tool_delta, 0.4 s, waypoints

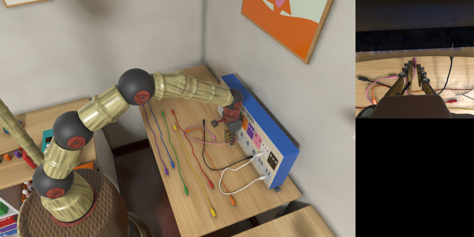R 204 926 720, 9 100 3, 32 0 -95, 11. Camera 989, -4 72 69, 100 6 0

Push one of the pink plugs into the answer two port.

R500499501500500500489
